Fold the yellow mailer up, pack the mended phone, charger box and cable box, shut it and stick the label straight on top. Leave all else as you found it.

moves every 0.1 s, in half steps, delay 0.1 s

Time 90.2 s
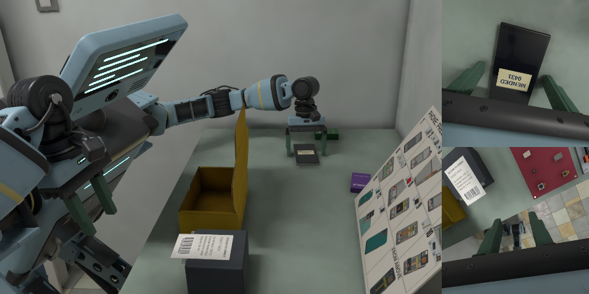C524 R443594387522597499460508409044e396585335 L557645544498598483400500509098e489608585

L500506500500500500460
L501506498501500498460
L503506500501500498460
L504506498498500499490
L503506500498500499490
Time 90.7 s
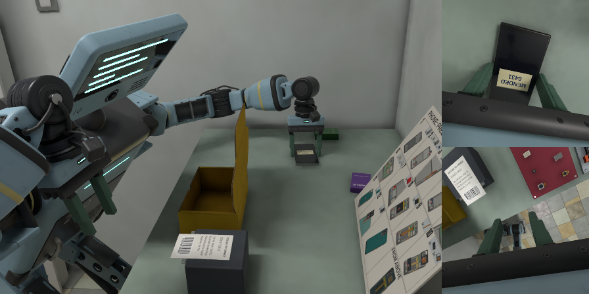C524 R443594387522597499460508409044e396585335 L556645544498599483400500509071e489608584

L503502500498500499490
L503482500
L502458501
L497438500
L489434498
L478436494e502476501
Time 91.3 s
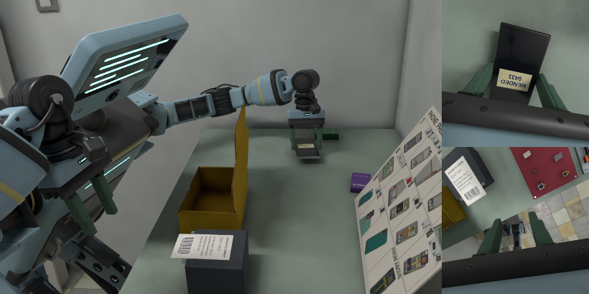C524 R443594387522597499460508409044e396585335 L556637545499598482400500509071e490606584

L467440490e496476507
L455438488
L450442488
L467464492
L490488496
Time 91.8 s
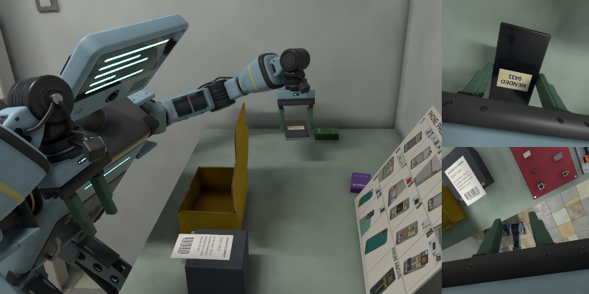C524 R443594387522597499460508409044e396585335 L547620542499599483400501509071e488601586

hold
hold
B499499501
B496495507
B491487516
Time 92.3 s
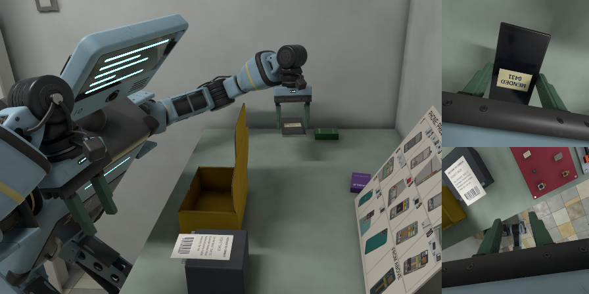C524 R443594387522597499460508409044e396585335 L545619542499598483400500509071e487601586

L497496500 B487479525
B484475529
B485477528
B489484520
B495493509
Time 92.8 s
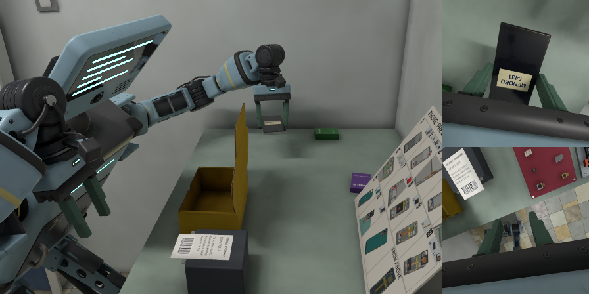C524 R440594386522597501469508405044e399585330 L527618550501598483400501499071e464601589

hold
hold
hold
hold
hold
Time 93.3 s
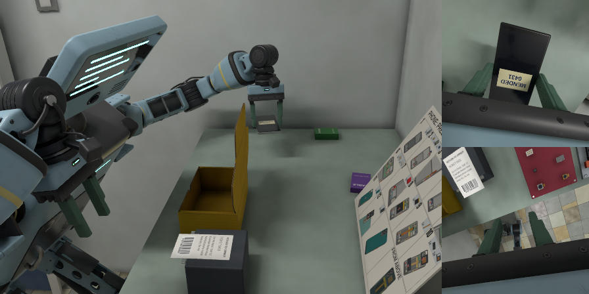C524 R440594386522597501470508405044e399585330 L526619550500598483400500499071e464601589

hold
L459492477500504500500
L420484455500506500500
L406480447500506500500
L406480447499508502500
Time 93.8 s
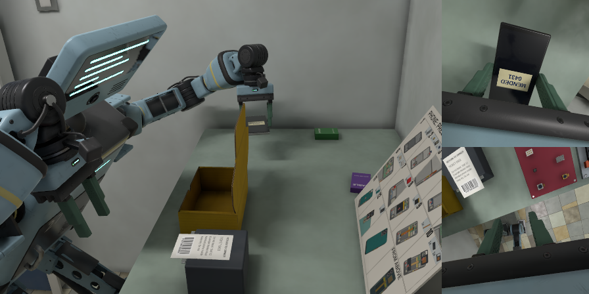C524 R440594386522597501470508405044e399585330 L515617544501599483400501501071e461601592

L411482441500508503500
L416484435500508503500
L425486427499506502500e515494489
L435490420499506502500e528490477
L445494410500506503500e545488460
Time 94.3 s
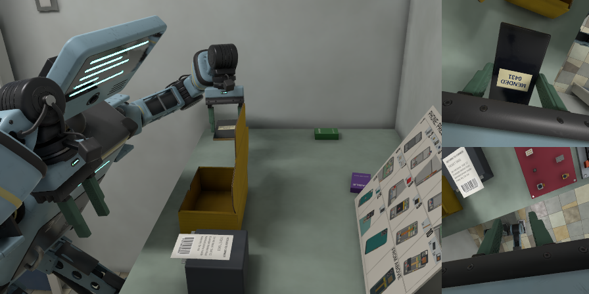C524 R440594386522597501470508405044e399585330 L491612524499599483400501509071e461599591

L454496404499504502500e550482451
L460502399499504502500e553482445
L466506399e556482432
L473512397500502500500
L480516395500502500500
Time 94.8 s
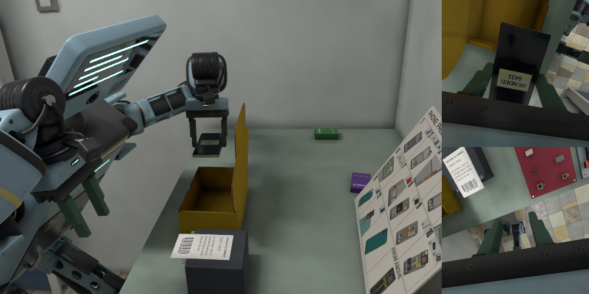C524 R440594386522597501470508405044e399585330 L482613499498599483401500511071e473596579

L484518393
L491522397499502502500
L515526404
L534526418498500499500e523504430
L526518451
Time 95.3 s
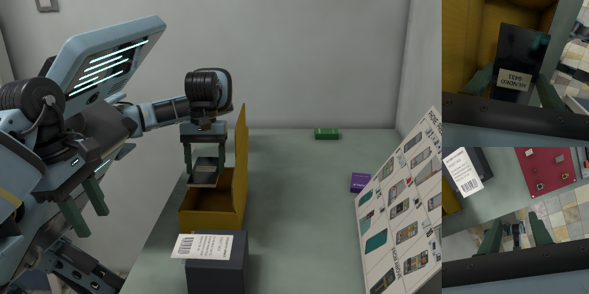C524 R440594386522597501470508405044e399585330 L482620470497599483401499513071e488596550

hold
L503498500
L502498501
hold
hold
L506534500
